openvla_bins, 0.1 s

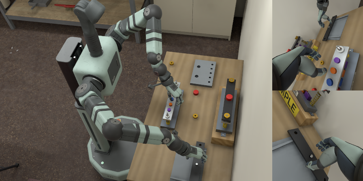R 288 329 1468, 12 61 78, 99 -3 -13, 58, tips 13 4 105, 17 74 105, 3 75 106, -10 75 102. L 204 56 1594, 12 61 79, -74 -48 48, 36, tips 12 -15 104, 21 -64 106, 6 -64 106, -8 -34 55. Base. Camera 1461, -13 -61 -78

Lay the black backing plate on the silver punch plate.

130 134 129 131 135 137 186 128 128 128 128 128 128 128 128 128 128 128 128 138 115 135 129 134 135 114 128 128 128 128 128 128 128 128 128 128 128 128 128 128 128
